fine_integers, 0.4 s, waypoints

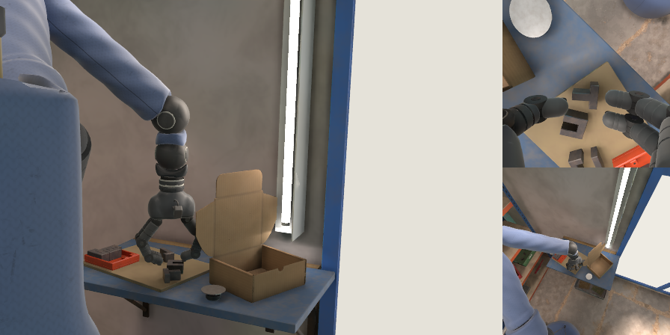R 416 -645 58, 0 0 -100, 36 93 0, 44, tips 0 -34 158, 15 32 160, -15 32 160. Base. Camera -735 -10 516, 79 -59 -17, -60 -80 3
41614,-64527,5821,-5758,-30863,58,4369,0,-3391,15833,1517,3228,15986,-1517,3228,15986,0,0,0

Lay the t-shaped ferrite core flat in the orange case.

41693,-64613,3115,-5786,-30856,62,4376,0,-3385,15835,1517,3236,15977,-1517,3236,15977,-5,11,2
